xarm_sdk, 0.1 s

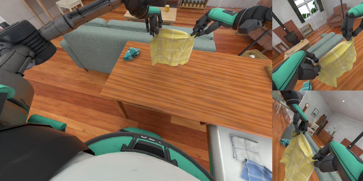R 619 -128 1025, 27 40 -88, 58 66 48, 0, tips 13 41 124, 24 50 126, 4 52 126, -12 47 121, -28 49 109. L 602 54 1016, 11 -25 -96, -95 26 -17, 0, tips 20 -57 119, 23 -69 124, 5 -43 123, -12 -47 122, -28 -49 109. Base. Head 15 54. Camera 122 19 1278, 46 15 -87, 26 -97 -3
right.set_servo_cartesian([619.4, -128.2, 1025.1, 151.5, -3.1, 140.5])
right.set_gripper_position(0)
right.move_thumb(12.6, 41.4, 124.3)
right.move_index(24.4, 50.5, 125.8)
right.move_middle(4.5, 52.3, 126.1)
right.move_ring(-12.5, 46.5, 121.2)
right.move_little(-27.9, 48.6, 109.1)
left.set_servo_cartesian([601.9, 53.9, 1015.8, -169.9, -11.8, -107.5])
left.set_gripper_position(0)
left.move_thumb(20.0, -56.5, 118.5)
left.move_index(23.0, -68.6, 124.4)
left.move_middle(4.5, -42.6, 123.2)
left.move_ring(-12.4, -47.2, 122.0)
left.move_little(-28.1, -49.0, 109.5)
base.move(0.0, 0.0, 0.0)
head.move(15.1, 54.0)

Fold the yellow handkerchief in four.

right.set_servo_cartesian([598.1, -131.6, 1014.1, 152.6, -2.9, 140.5])
right.move_thumb(17.3, 58.8, 117.6)
right.move_index(20.3, 37.8, 120.8)
right.move_middle(4.7, 45.8, 123.0)
right.move_little(-27.9, 49.4, 109.1)
left.set_servo_cartesian([580.5, 57.2, 1006.3, -172.0, -12.1, -106.6])
left.set_gripper_position(3)
left.move_thumb(16.8, -60.2, 116.5)
left.move_index(21.8, -60.5, 122.2)
left.move_middle(4.6, -41.9, 122.8)
left.move_little(-28.0, -49.0, 109.5)
base.move(0.2, 0.1, 0.0)
